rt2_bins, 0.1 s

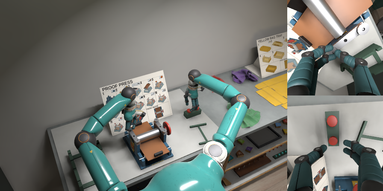R 505 -469 100, 1 0 -100, -99 11 -1, 42, tips 0 -30 146, 12 29 147, -12 29 147. L 486 -28 167, 0 -1 -100, -64 77 0, 0, tips 0 7 142, 12 -12 145, -12 -3 141. Base. Camera -371 443 1177, 65 -42 -63, -54 -84 0

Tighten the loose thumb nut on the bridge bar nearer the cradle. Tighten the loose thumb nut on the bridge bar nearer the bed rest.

0 128 128 128 128 128 128 170 128 128 128 128 128 128 128 128 128 128 128 128 128 128 128 255 128 128 128 128 128 128 128 128 128 128 128 128
